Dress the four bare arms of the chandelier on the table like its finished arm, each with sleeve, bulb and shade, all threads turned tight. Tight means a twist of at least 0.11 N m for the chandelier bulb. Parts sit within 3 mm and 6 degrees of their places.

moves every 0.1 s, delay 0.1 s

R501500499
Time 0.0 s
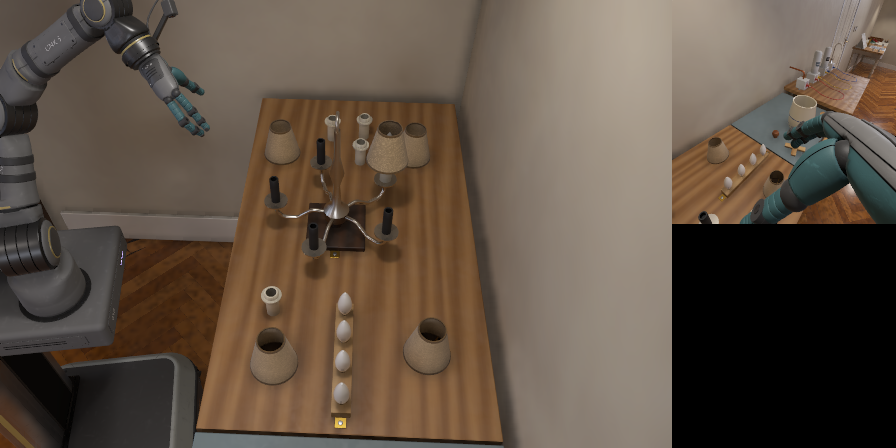C550 R441663453558580515519504402081t513490603i518589604m503590605e346676467

R501497499
R501492499e500492500
R501483499e500483500
R501474498e501475499
R501468499e503472498
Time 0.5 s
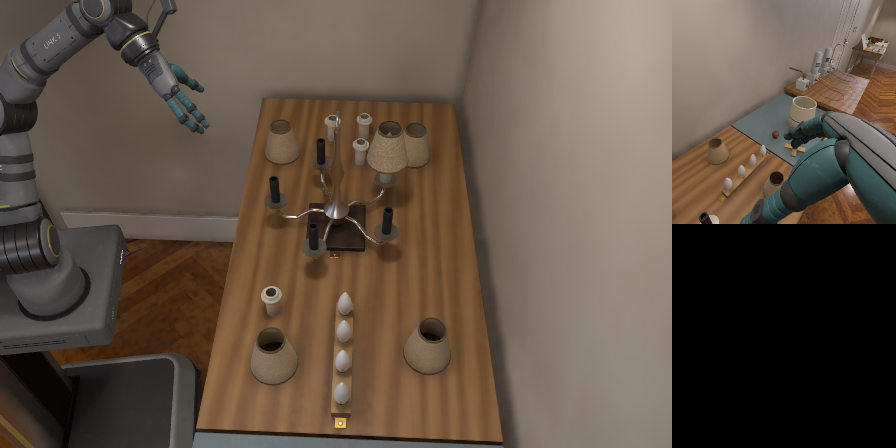C550 R441660453558580515519504402081t513490603i518589604m503590605e347673467

R501468499e503472498
R501471499e501473499
R501474499e500474500
R501475499e499474500
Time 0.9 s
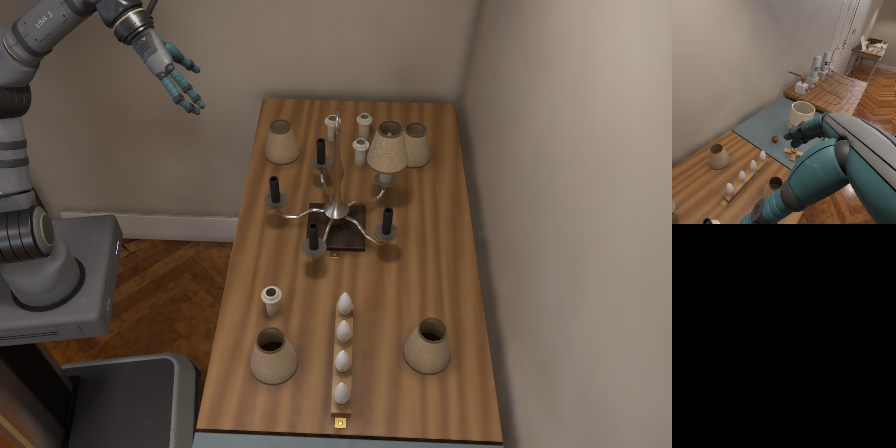C550 R441650453558580515519504402081t513490603i518589604m503590605e348664466

R501474499e499474500
R501475499e498474501
R501480499e496476503
hold
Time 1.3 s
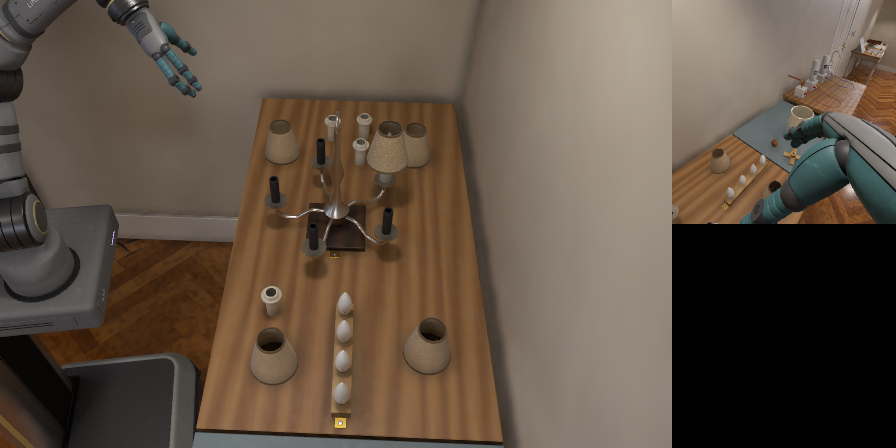C550 R441641453558580515519504402081t513490603i518589604m503590605e347655466

hold
hold
hold
R501499498
R501498498
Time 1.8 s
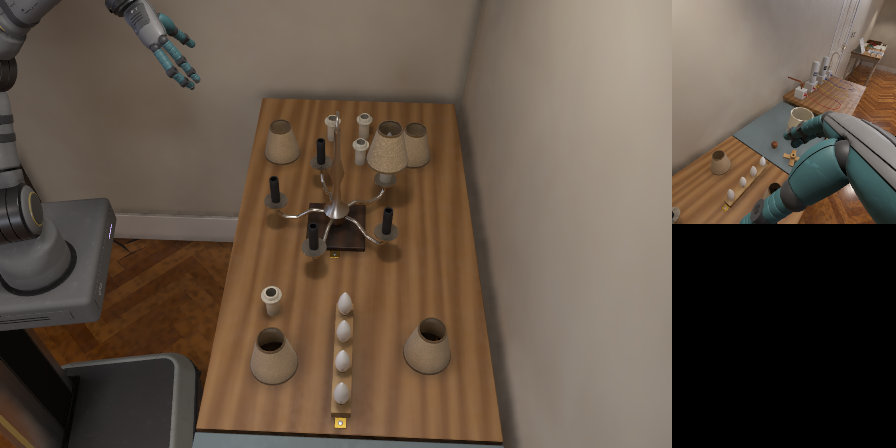C550 R441639454558580515519504402081t513490603i518589604m503590605e346651467

R501496497501499498500
R502492495502497495500
R503487492503495491500
R504482488504494487500
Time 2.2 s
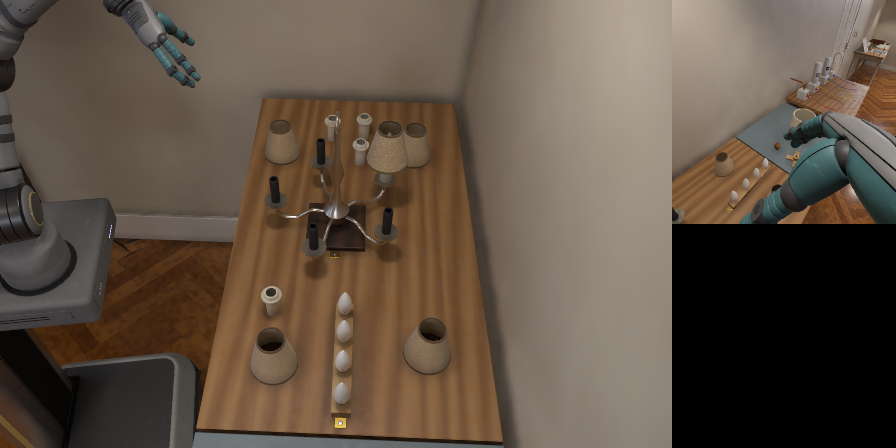C550 R442637453560578517521504402081t513490603i518589604m503590605e346651467

R505478485505493484500e482495490
R506474481506493481500e479494486
R507471476508492478500e477492482
R507470470510492475500e476492478
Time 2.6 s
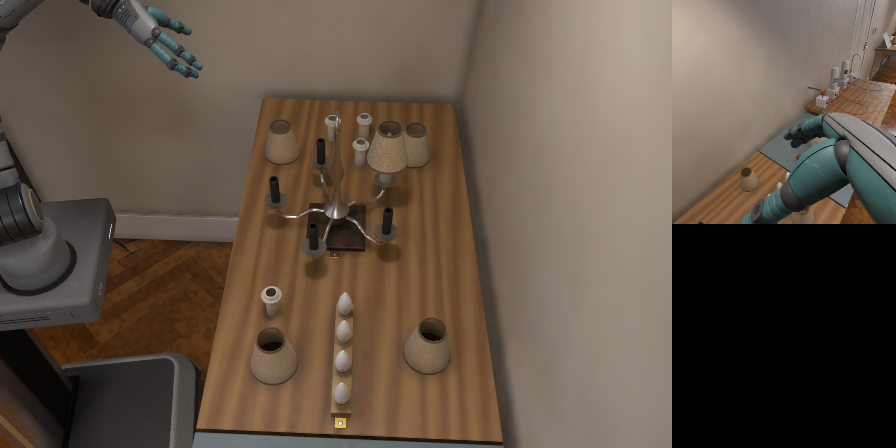C550 R443629448572564526530505405081t513490603i518589604m503590605e340650464

R508471464512493473500e475493475
R508474457514494472500e476493471
R510480450515496472500e479493467
R514492449518496473500e481493464
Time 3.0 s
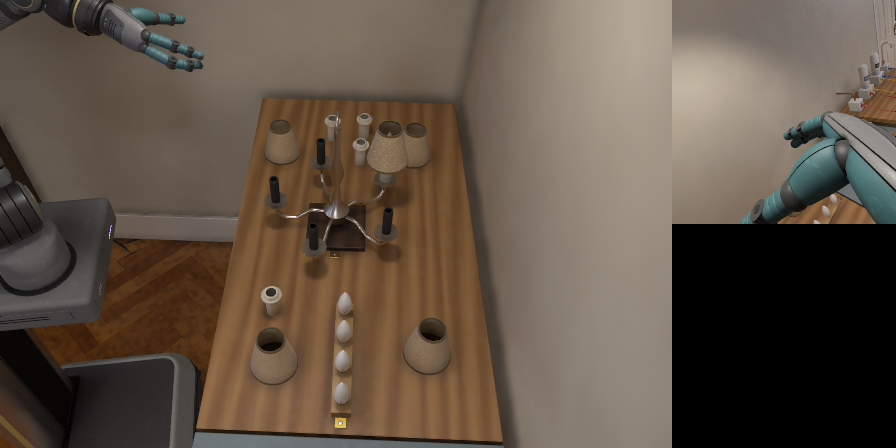C550 R446618437585535540540508409081t513490603i518589604m503590605e332647455

R522521472525494478500e484494464
R529563524534487490500e487496470
R524603579541480505500e489499480
R507626610543478517500e491501487
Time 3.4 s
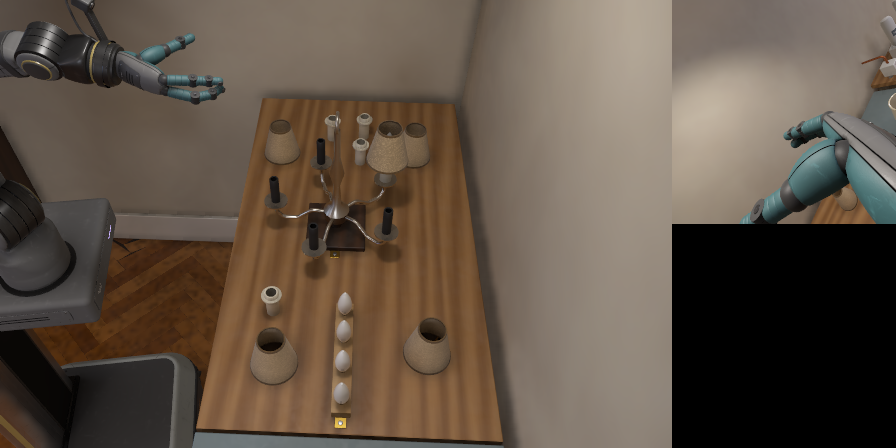C550 R453627433584501554552525418081t513490603i518589604m503590605e326645444

R490626604542484522500e493501490
R484605571539496519500e498499489
R491575527535511513500
R502554488530524509500e513493486
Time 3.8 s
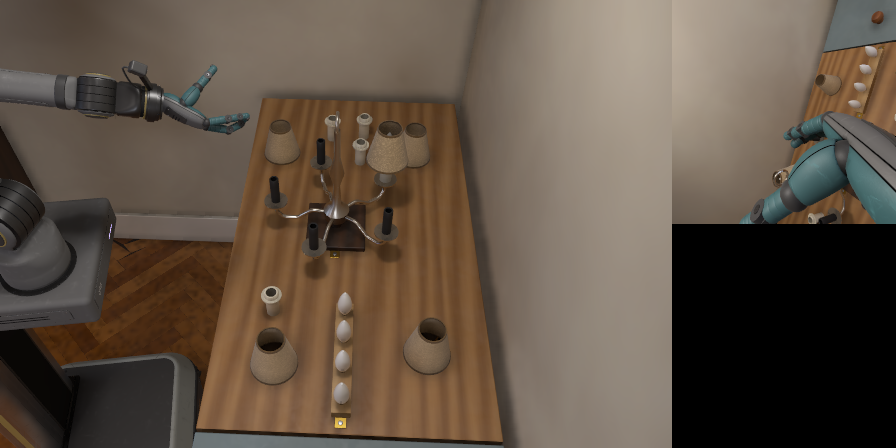C550 R452662463575490565555565447081t513490603i518589604m503590605e324645439

R506549465522534510500e521491484
R501559464508535515500e530489481
R491571479491528522500e538489483
R481575498476516528500e544490487
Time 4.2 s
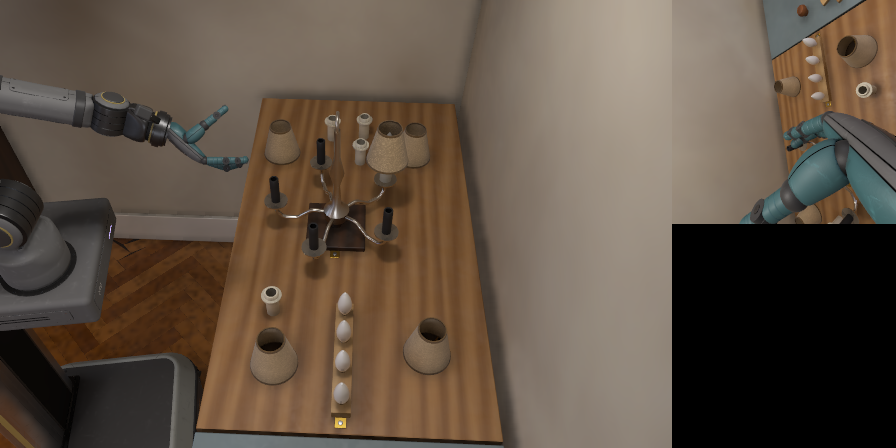C550 R453680456593484534531584455081t513490603i518589604m503590605e329642434

R472571510467507531500e545493495
R465565514463501532500e543496503
R459558512462498532500e538498509
R457549509463496531500
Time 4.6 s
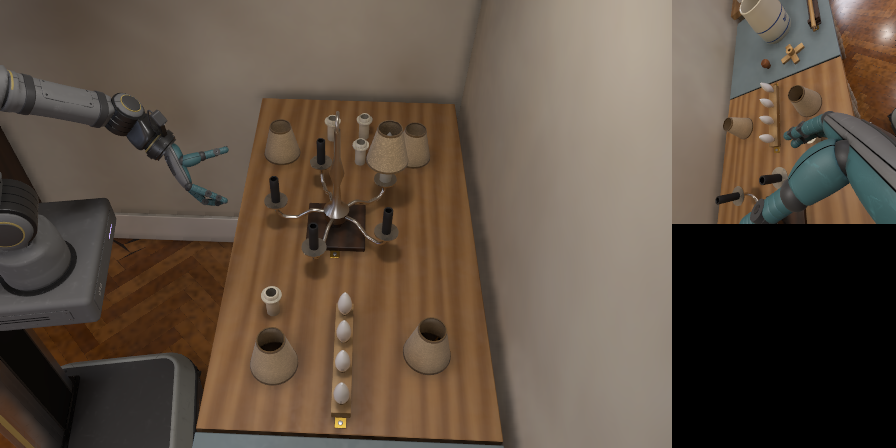C550 R442709457594529517494565424081t513490603i518589604m503590605e344640431

R456540505466495529500
R459531503469495526500
R463524500472495523500
R469517499476495519500
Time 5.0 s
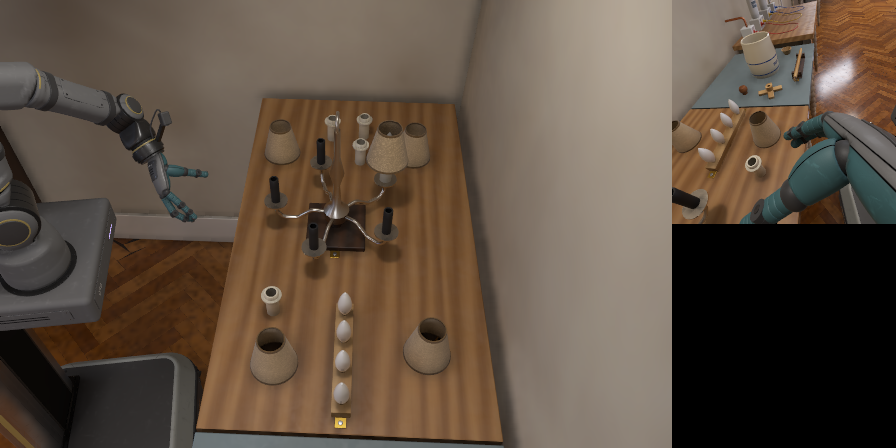C550 R429722459580559505484531406081t513490603i518589604m503590605e354640436

R475512498481497515500e509503513
R482507499487498511500e505502511
R489504499492499507500
hold
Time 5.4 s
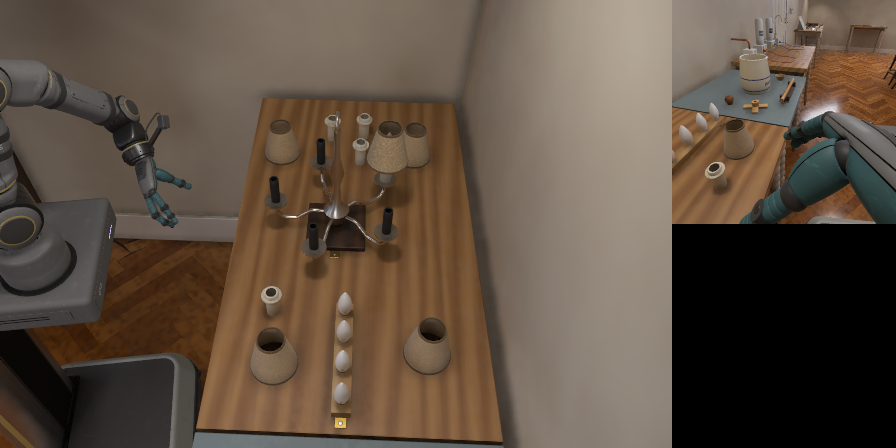C550 R418728458566574492485502401081t513490603i518589604m503590605e358641440

hold
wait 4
R502499499
hold
hold
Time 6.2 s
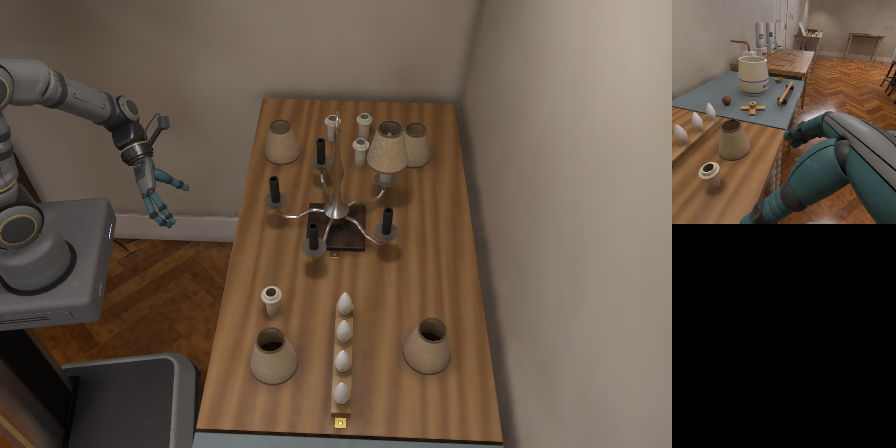C550 R417728458565575490485500401081t513490603i518589604m503590605e358641441

hold
hold
B503503499
B509509496
B518517493
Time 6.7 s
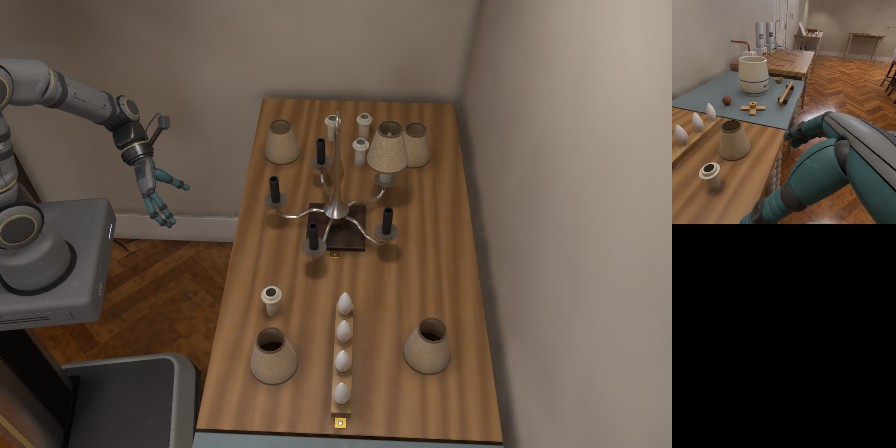C550 R418728458565575490485500401081t513490603i518589604m503590605e358641441

B526525490
B534533487
B540539484
B545543482
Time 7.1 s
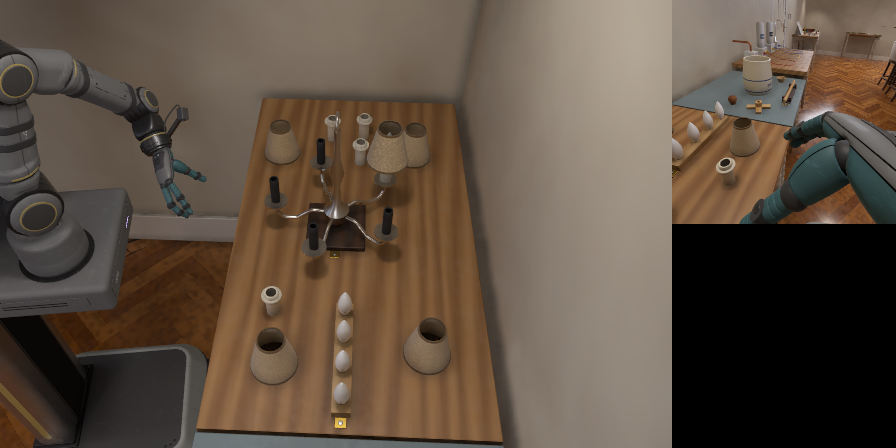C550 R427728466565575489482500402081t513490603i518589604m503590605e368641451

B549545481
R501500499 B550547481
B550547481
B548545481
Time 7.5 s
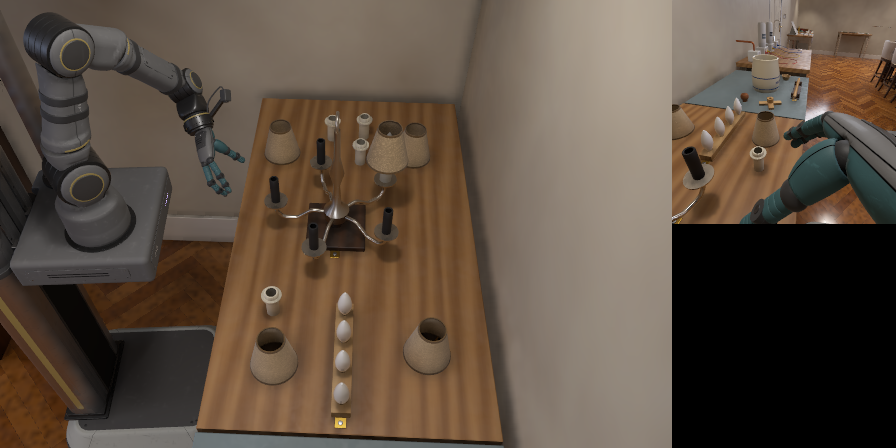C550 R447728482564575485477500403081t513490603i518589604m503590605e386641470

B545542482
B539538484
B533532487
B526525490
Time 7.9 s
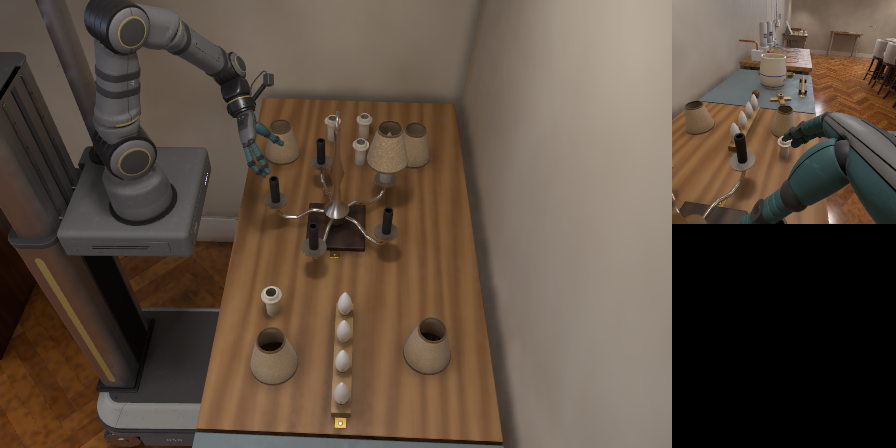C550 R466728496563575482472500404081t513490603i518589604m503590605e405641487

B518517493
B509508496
hold
hold
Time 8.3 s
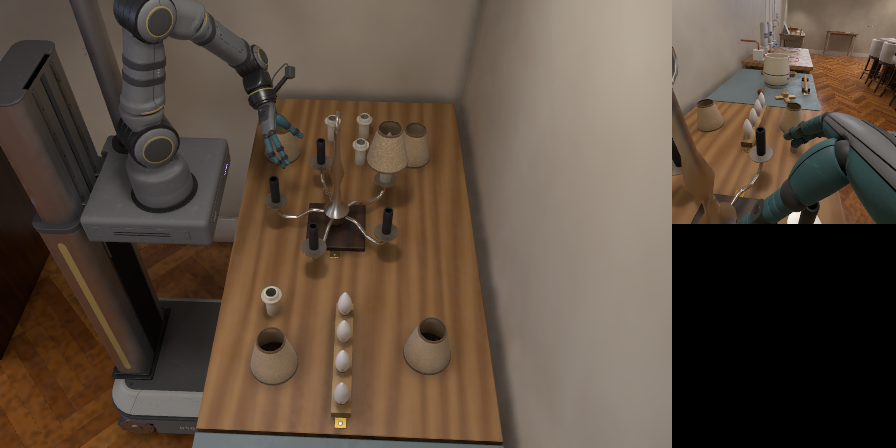C550 R475728502562576480470500405081t513490603i518589604m503590605e413641494

hold
hold
hold
hold
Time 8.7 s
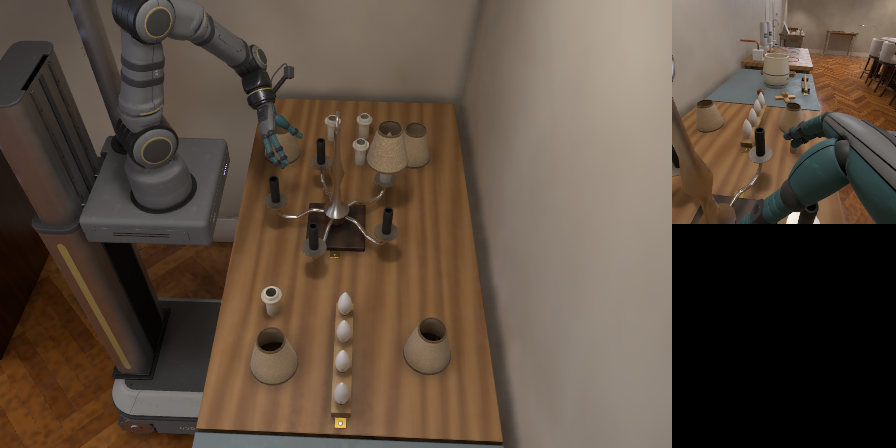C550 R475728501563575480470500405081t513490603i518589604m503590605e413641494

R501501503500498500500t500504501i500497501m500496500
R501504508500497500500t500509501i500491501m500490500
R503509521500494500500t500511501i500489501m500488500
R504515533500493500500t500507500i500490500m500493500
R505520547500491500500t500509501i500496501m500498500
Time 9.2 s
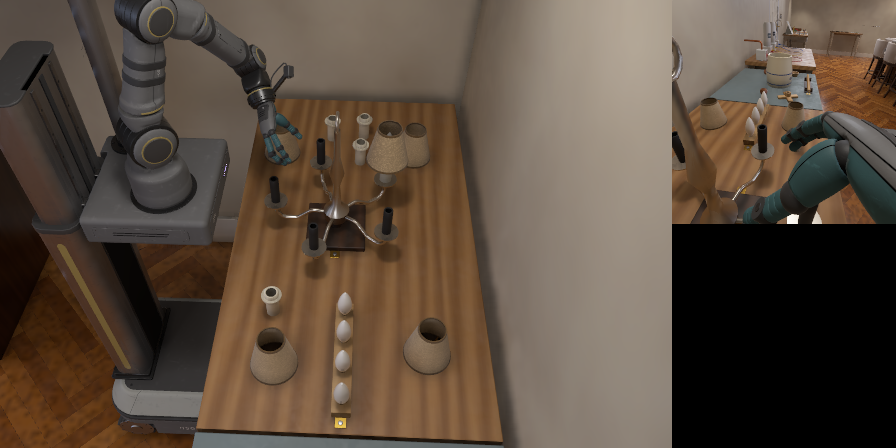C550 R475729504563575482473500404071t513497605i518581606m503581605e415642495

R505524557500490500500t500501500i500499500m500498500
R505525562501489500500t500503500i500498500m500499500
R505526564501488500500t500515500i500489500m500494500
R505527564501488500500t500500499i500501500m500498500
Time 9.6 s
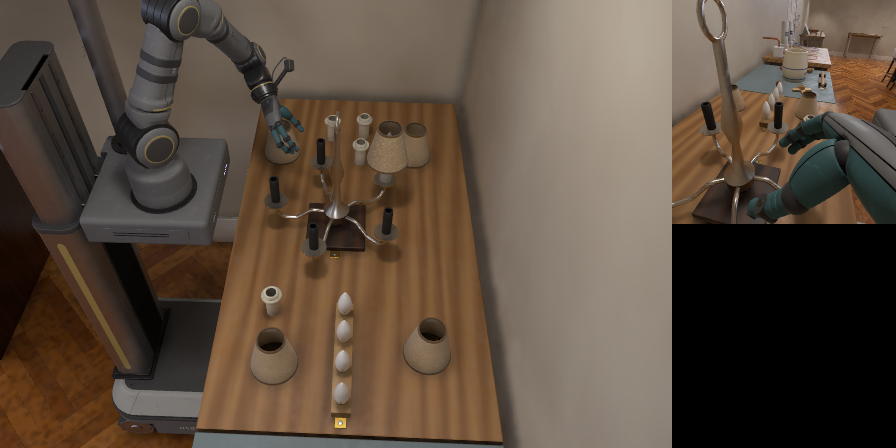C550 R477737522565575489483499401062t513503605i518576606m503578605e424647506

R505529563501487500500t500503500i500499500m500498500
R507530562501486500500t500494499i500504499
R508532561501485500500
R510533560500485500500t500497500
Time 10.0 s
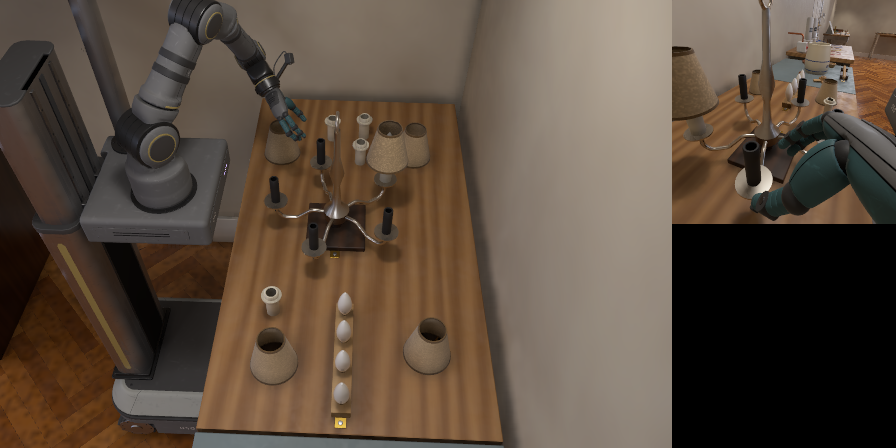C550 R478746544566575498498500400055t513507605i518574606m504575605e431657518

R511535559500485500500
R513536557500485500500
R515537554501486500500
R515536548501487500500
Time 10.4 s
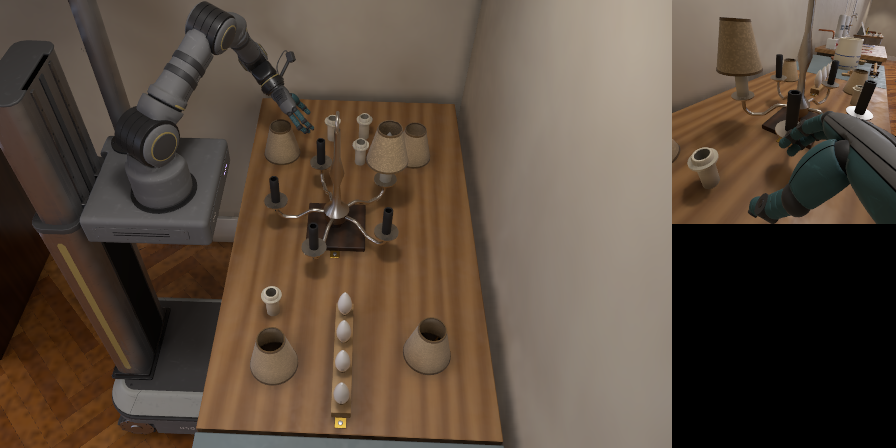C550 R481757562565576507512499401058t513504605i518575605m504575605e434671530

R515533540501488500500
R513525528501490500500
R511517518501492500500
R507509508
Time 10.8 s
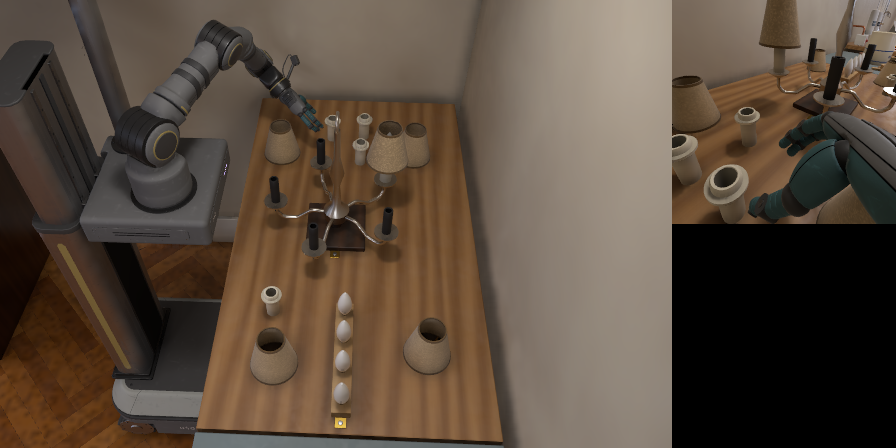C550 R486770580563576517527500404058t513504605i518575605m504575605e435686537

hold
hold
hold
hold
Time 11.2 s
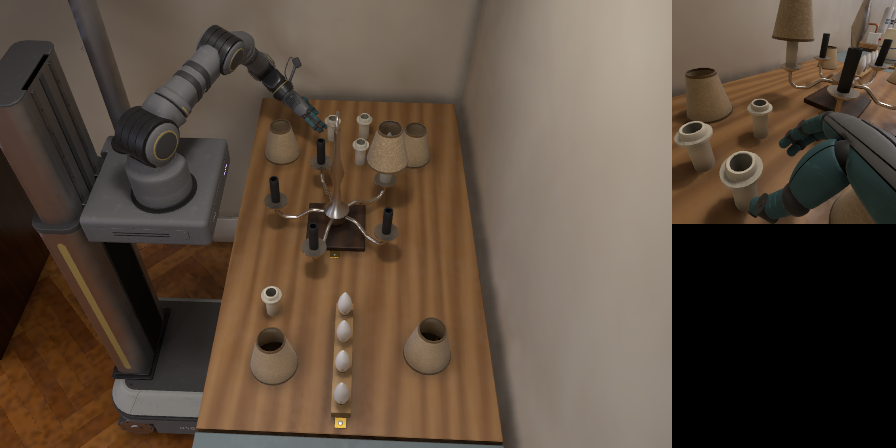C550 R488772582562576521531500405058t513504605i518575605m504575605e435688538

hold
R507507501t500505500i500494500m500495500
R514515503
R521523505m500495500
R522526506t500504500i500495500m500495500
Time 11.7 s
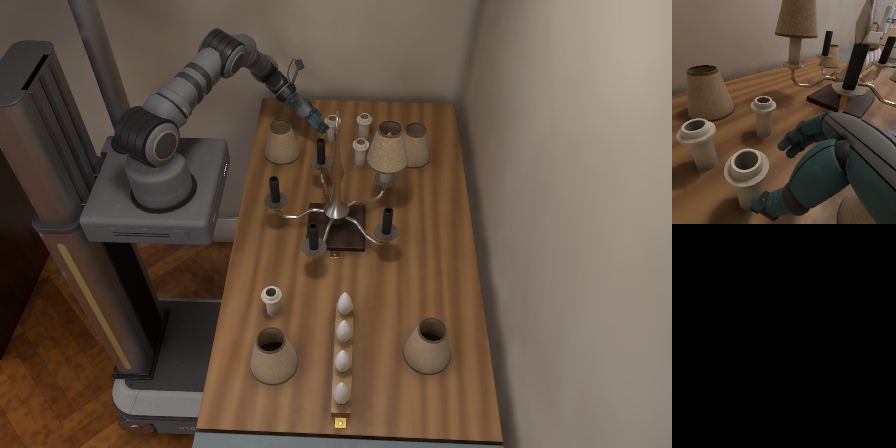C550 R490774582562576520531500405052t513507605i518571605m504572605e436691538

R520523506t500504500i500495500m500495500
R515518504t500504500i500495500m500495500
R509510502t500504500i500495500m500495500
Rt500504500i500495500m500495500
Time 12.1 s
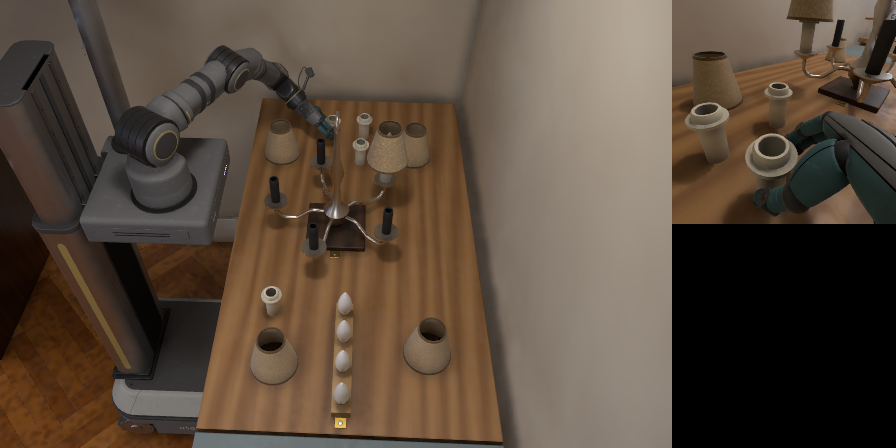C550 R497783585562576520531500405041t513512605i518565605m504566605e437702540

Rt500504500i500495500m500495500
Rt500504500i500495500m500495500
Rt500504500i500496500m500495500
Rt500505500i500495500m500495500
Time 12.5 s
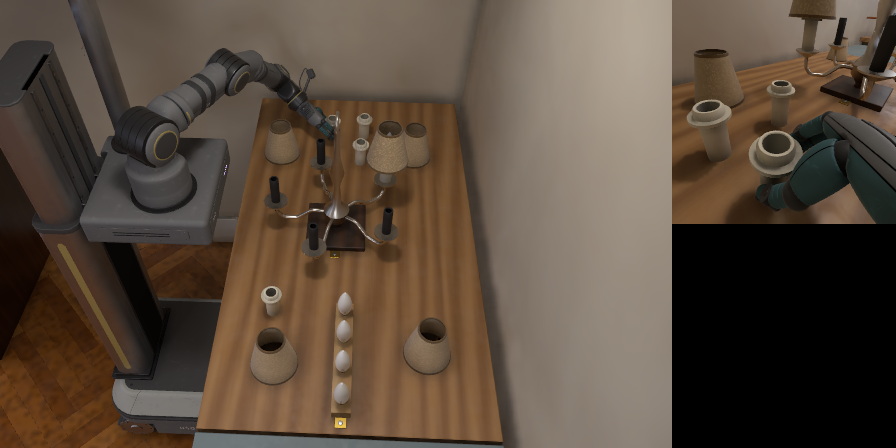C550 R497783585562576521531500405031t513516605i518559605m504560605e437704540

Rt500505500i500495500m500495500
Rt500501500i500495500m500495500
Rt500504499i500498499m500499499
Rt500511497i500495498m500498498
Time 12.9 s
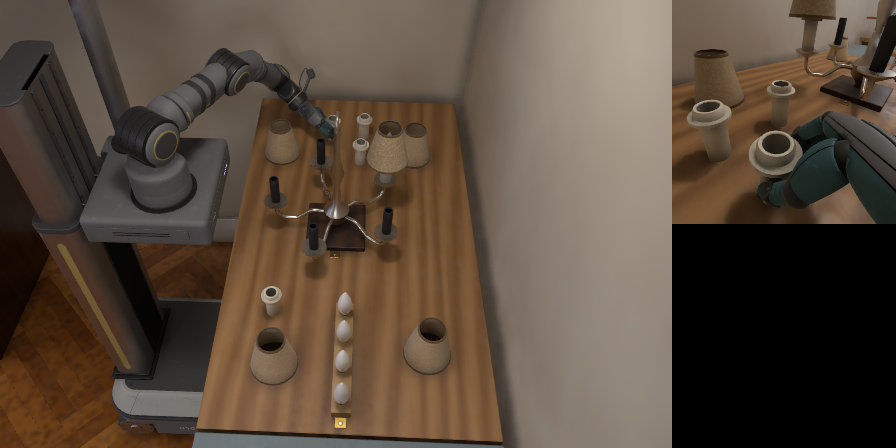C550 R497783585562576521531500405026t513517605i518555606m504555606e437704540

Rt501519495i500493497m500497498
Ri500491497m500495498
R500494499i499490497m500494498
R500487499
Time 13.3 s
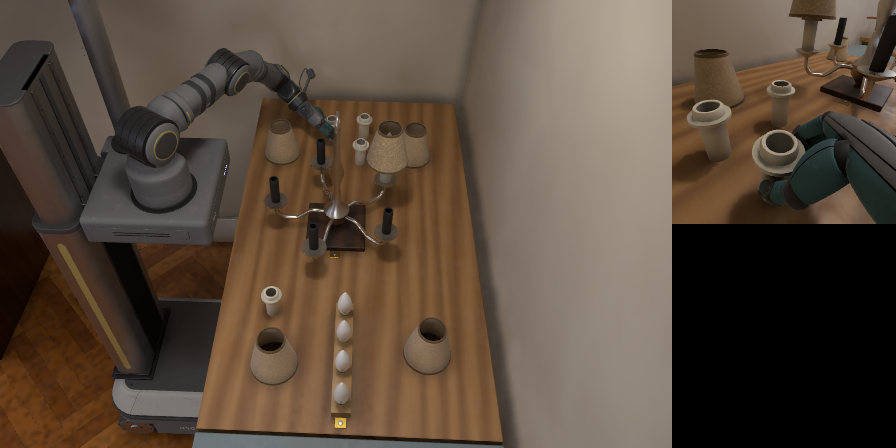C550 R497783585562576521531500405023t513520604i518555605m503557605e437704540

R500474496
R499461491
R498448484e500445489
R497440478e498438483
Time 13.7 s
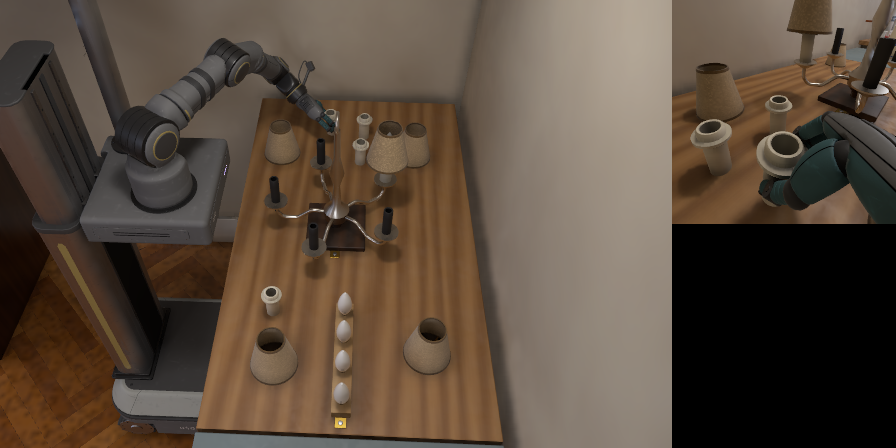C550 R497777584562576521531500405023t513520604i517554605m503556605e437697539

R496436472
R496436467
R495439462500501500500
R495443457
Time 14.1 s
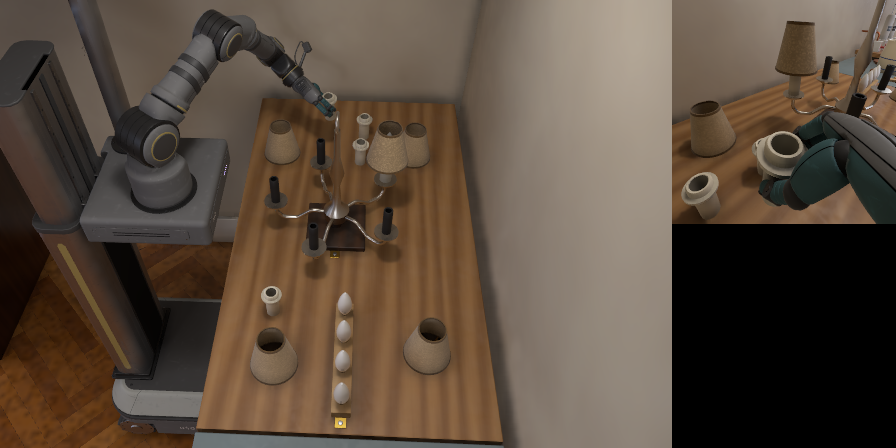C550 R496754574562575521532501405023t513520604i517554605m503556605e436675531

R494451449
R494460442
R493472435
R492483433
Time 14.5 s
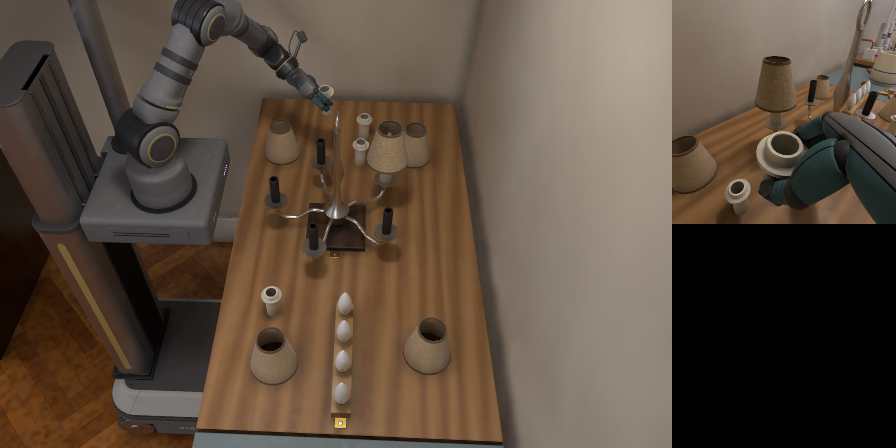C550 R494738558562575521531501405023t513520604i517554605m503556605e432657517

R492494436
R493501443499500500500
R496505457
R497505472
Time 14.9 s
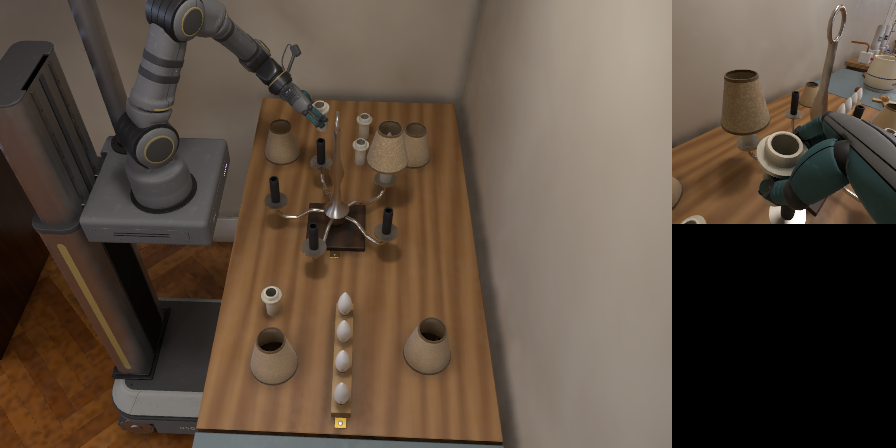C550 R491735537562575521532500405023t513520604i517554605m503556605e424647505

R499504485
hold
hold
hold
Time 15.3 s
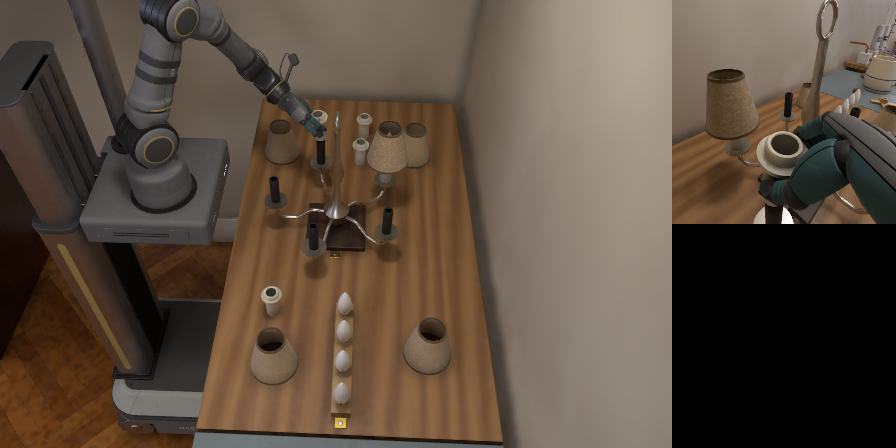C550 R490737532562575521532500405023t513520604i517554605m503556605e422645502

hold
R501499500499500503500
R502500501498500506500
R503500502497500508500
R503501501497500508500
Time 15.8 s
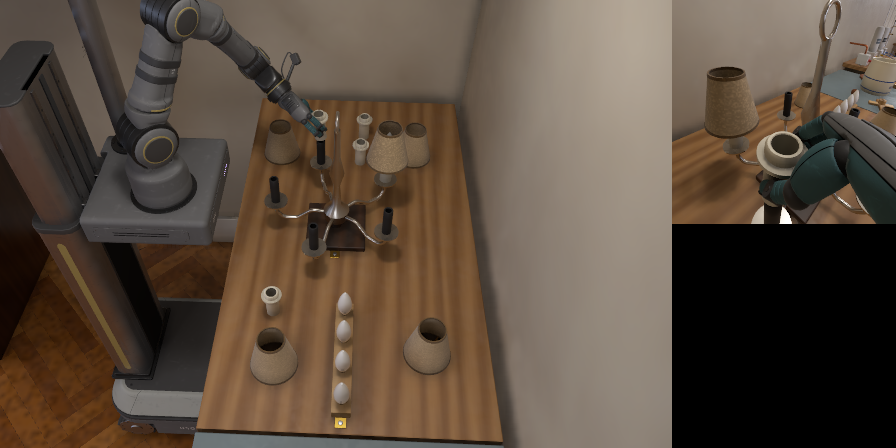C550 R490737532560577520531500405023t513520604i517554605m503556605e423645502

R503501501
R502503500499500503500
R501505499
R500508499
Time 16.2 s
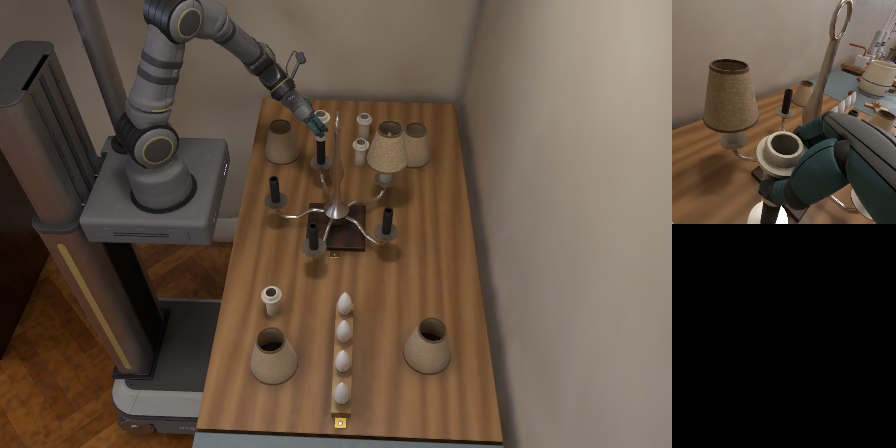C550 R491738533555582518531499405023t513520604i517554605m503556605e424646503

R500510499
R500513499
R500518499
R500523499
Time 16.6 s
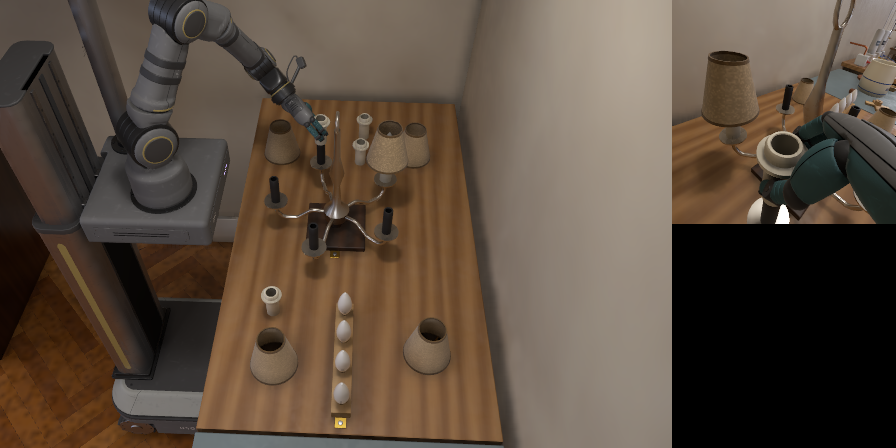C550 R491742533555582517531499405023t513520604i517554605m503556605e426647504

R501527499
R501530499
R501530499
R500527499
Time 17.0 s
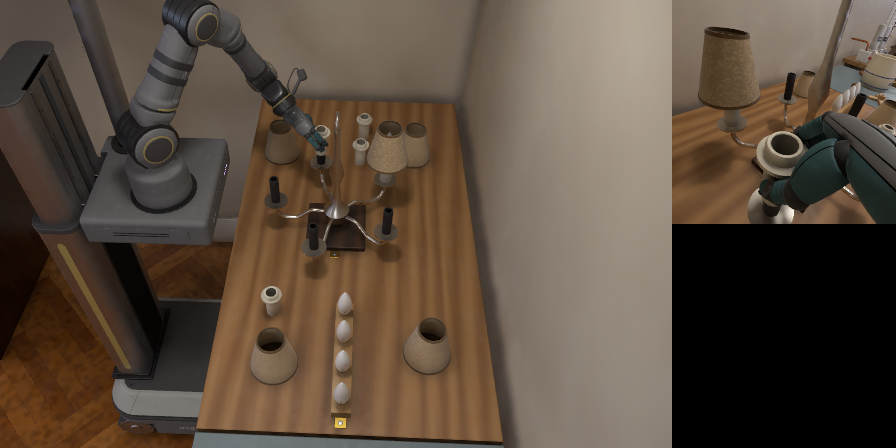C550 R491749533555582517531499405023t513520604i517554605m503556605e430651508

R500521499
R500515499
R500508499
R500504499
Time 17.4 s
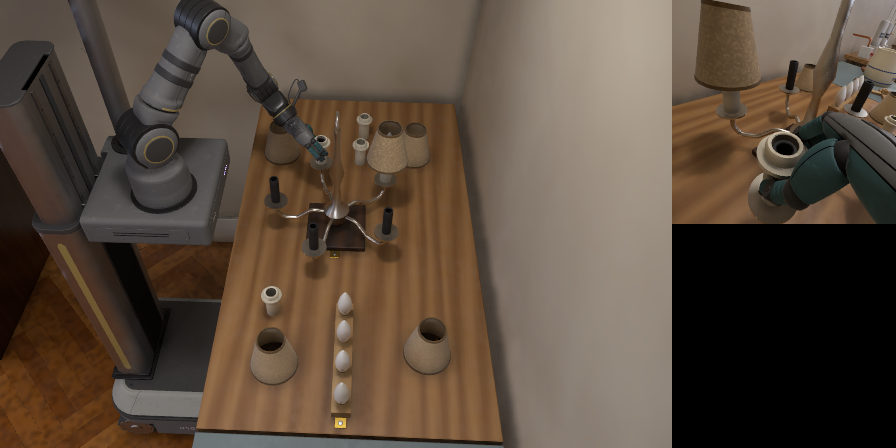C550 R491758533555582517531499405023t513520604i517554605m503556605e435655512

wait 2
Rt500511497i500493498m500495498
Rt500504499i500498499m500498499
Rt500499500i500501500m500501500
Rt500499500i500502500m500502500
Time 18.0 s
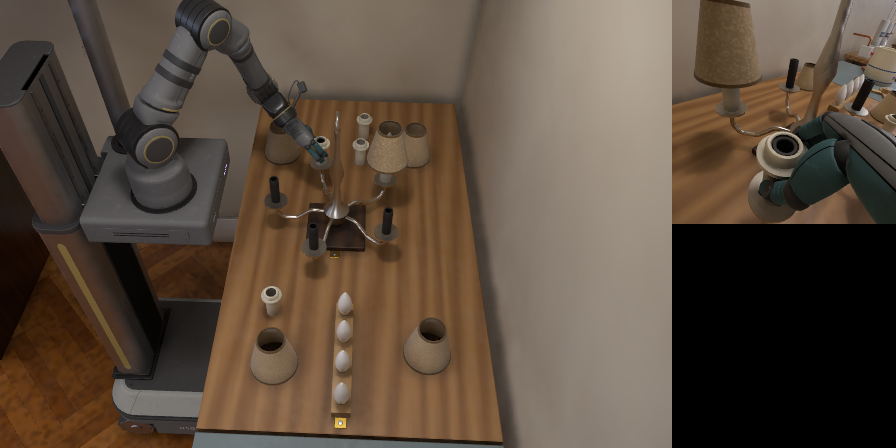C550 R491759533555582517531499405024t513519604i518555605m503557605e435656512

Rt500499500i500502500m500502500
Rt500498500i500503500m500503500
Rt500494500i500507500m500507500
Rt500489500i500513500m500512500
Rt500487500i500515500m500514500
hold
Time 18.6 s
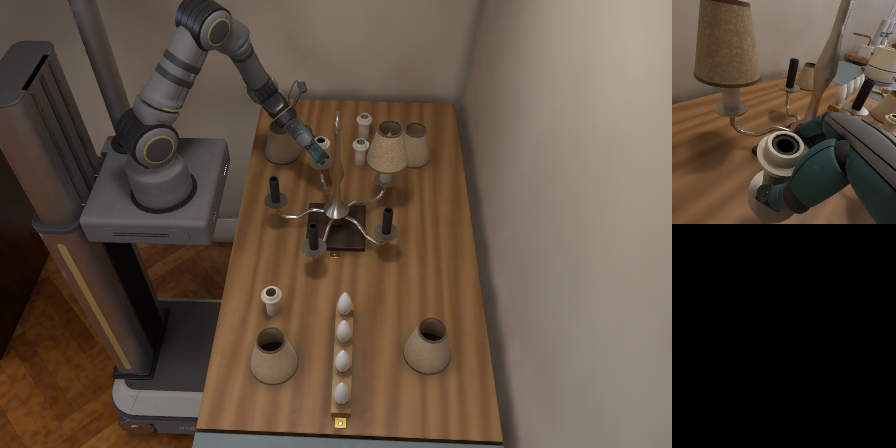C550 R491759533555582517531499405038t513513604i518563605m503564605e435656512

Rt500495500i500507500
hold
hold
hold
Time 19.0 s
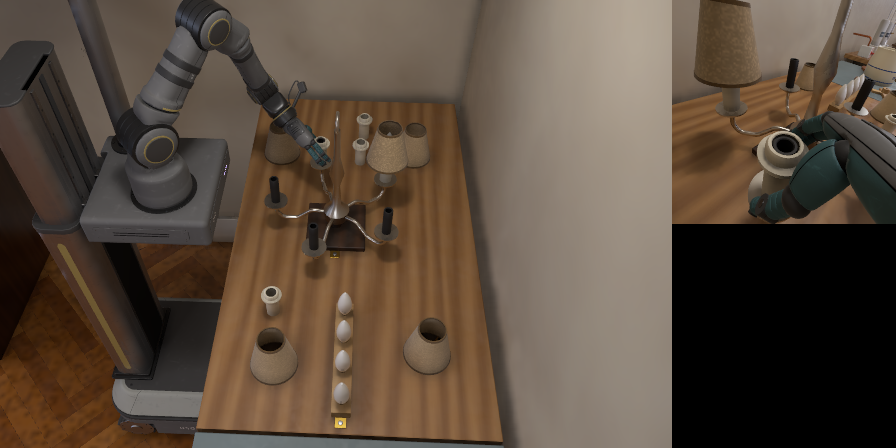C550 R491759533555582517531499405058t513504604i518575605m503574605e435656512

R500499499
R498495498
R494490497
R488480495
R482472494
R479467496500500499500
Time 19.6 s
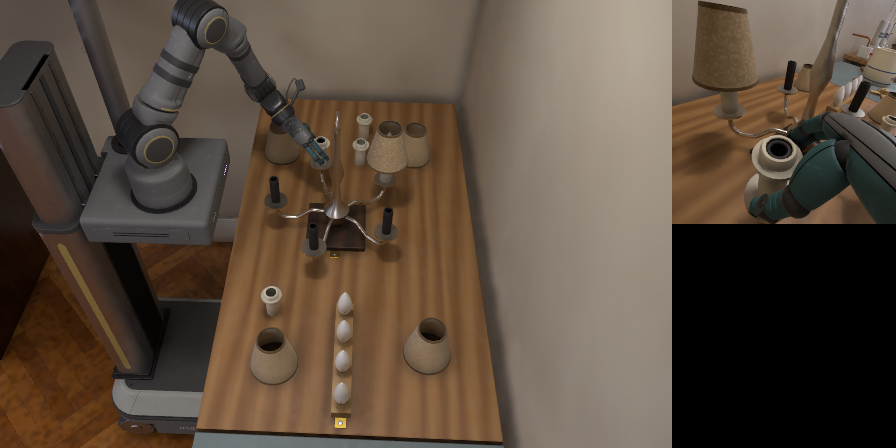C550 R489756532554582517531499405058t513504604i518575605m503574605e433654511

R478466500500499498500
R482469513501499496500
R487473526502499495500
R496483541503499494500
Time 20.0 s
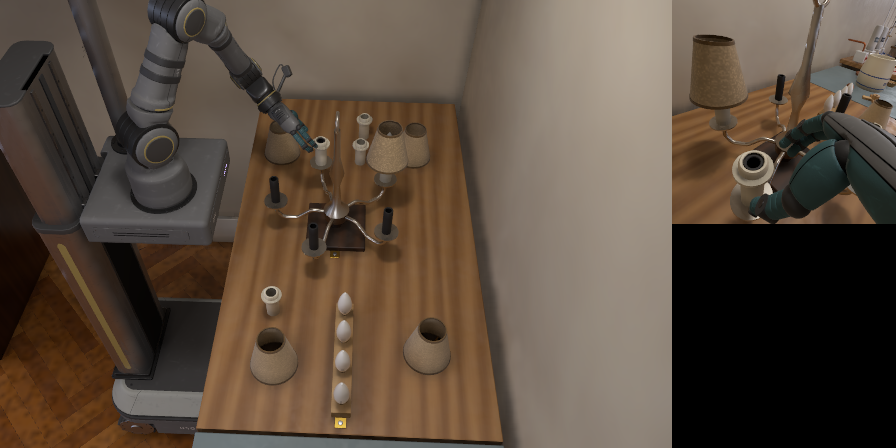C550 R482745533556581518532499405058t513504604i518575605m503574605e424647505

R505494550503499493500
R514509554503498493500
R521521554502498494500
R527531550503497494500
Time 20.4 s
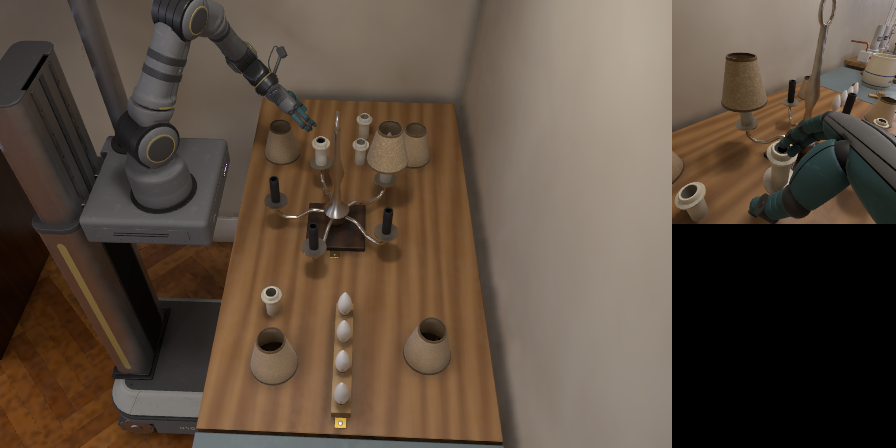C550 R483741548562576521533499406058t513504604i518575605m503574605e426651511

R530537546503496494500
R533542540503495494500
R534544537503494494500e516550533
R536546534503493493500e512552530
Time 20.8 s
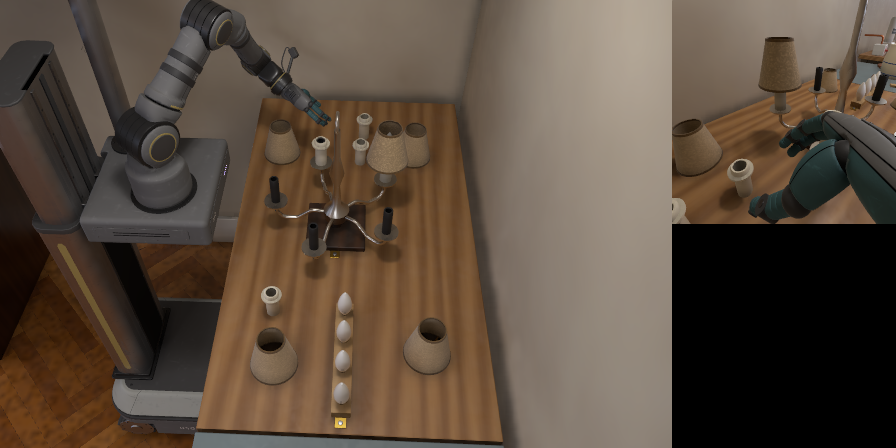C550 R492752565566571525536499407058t513504604i518575605m503574605e435665524

R535545532504493493500
R533542528504493493500
R529536522504493494500
R522526516503495495500
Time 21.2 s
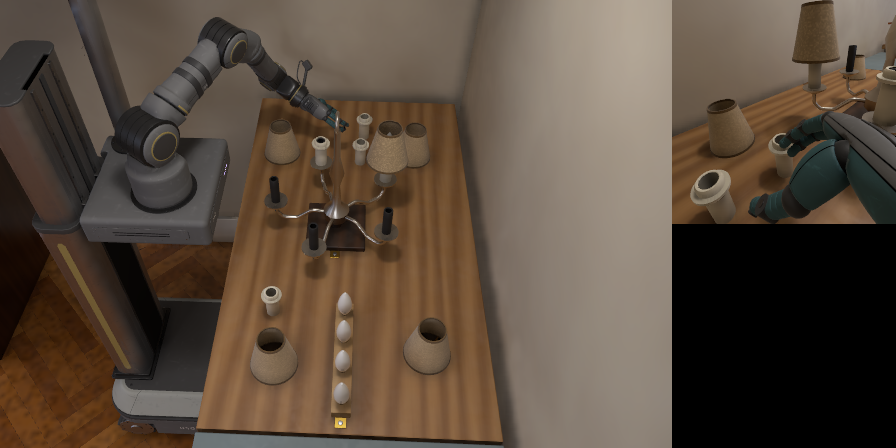C550 R504767576569565532543499410058t513504604i518575605m503574605e439683534

R515517510502496497500
R509508504
hold
hold
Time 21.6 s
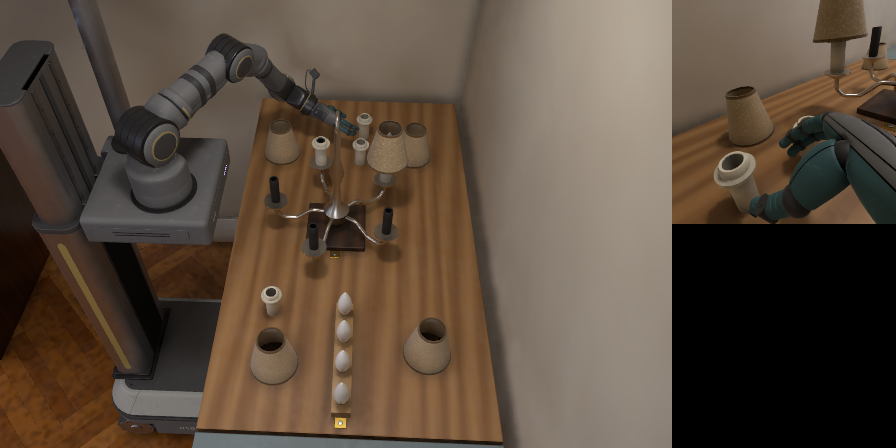C550 R510775581570561537547500412058t513504604i518575605m503574605e440693536

hold
hold
R508506504t500507500i500493500m500495500
R515512508501500500500
R522519512m500495500
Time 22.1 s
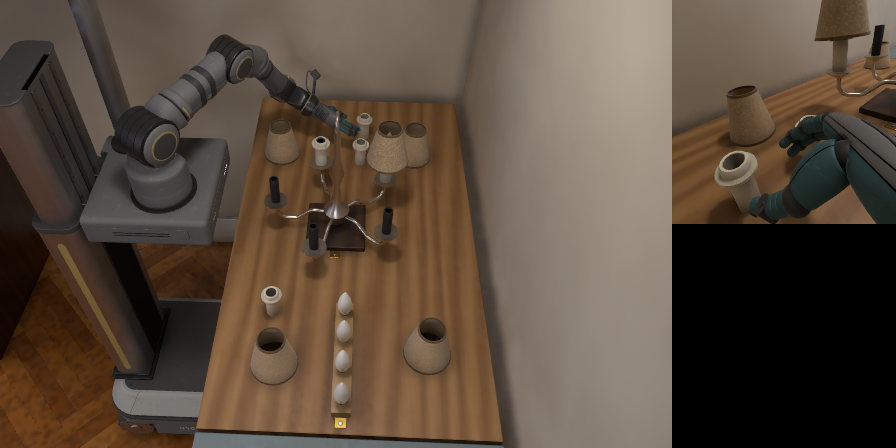C550 R511775581570561537547500412056t513505604i518574605m503574605e440693536

R525521513t500505500i500495500m500495500
R522519511t500504500i500495500m500495500
R517514508t500504500i500495500m500495500
R510507504t500504500i500496500m500495500
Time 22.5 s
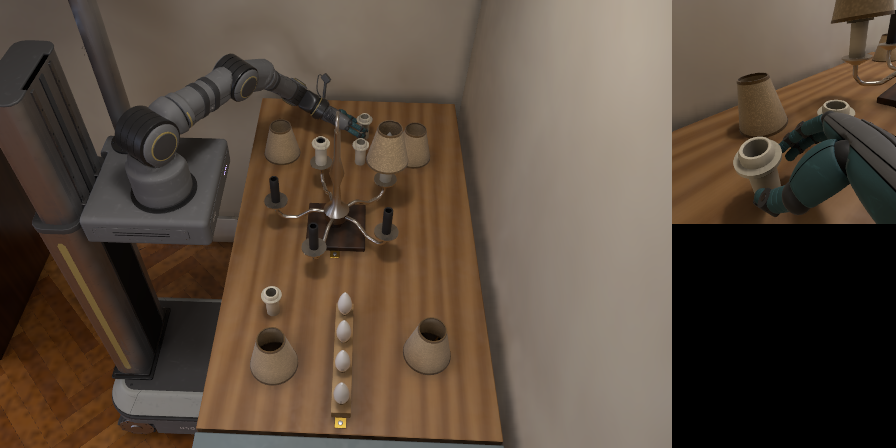C550 R518782586570561537547500412042t513512604i518566605m503567605e441707536

Rt500504500i500496500m500495500
Rt500504500i500496500m500496500
Rt500504500m500496500
R500500499t500504500i500496500m500496500
